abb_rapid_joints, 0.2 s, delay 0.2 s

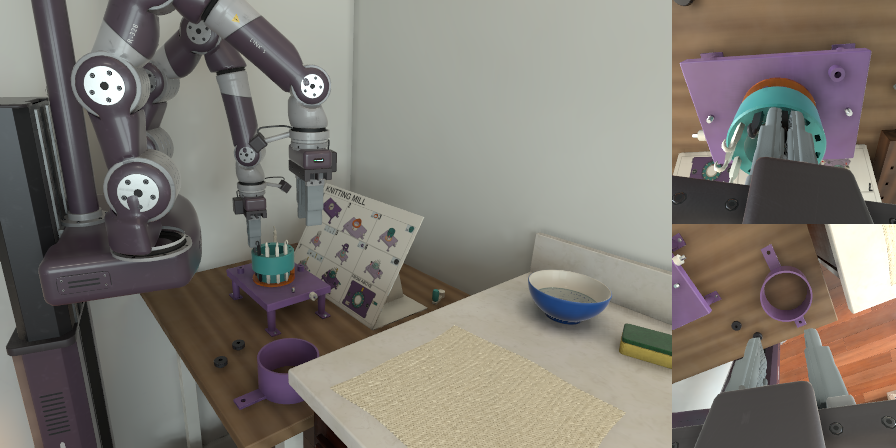R joints 10 -10 23 117 0 50 -10, 329 -234 352, 0 0 -100, 1 -100 0, 36. L joints -24 14 25 130 0 11 -156, 289 86 192, 0 0 -100, 1 100 0, 7. Torso joints 776. Base. Camera 84 -978 599, 35 88 -32, 93 -37 1
T_ROB_R: MoveAbsJ [9.6,-9.8,22.9,116.7,0.3,50.4,-10.1], vmax, fine, tool0;
T_ROB_R: g_MoveTo 36.4;
T_ROB_L: MoveAbsJ [-24.1,13.7,25.3,129.9,-0.1,11.1,-156.2], vmax, fine, tool0;
T_ROB_L: g_MoveTo 6.9;
Set_torso [776.3];
Set_base [0.0,0.0,0.0];

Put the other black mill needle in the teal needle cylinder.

T_ROB_L: MoveAbsJ [-24.1,15.0,26.4,129.5,-0.1,9.0,-156.3], vmax, fine, tool0;
T_ROB_L: g_MoveTo 0.1;
Set_base [-0.1,0.0,0.0];
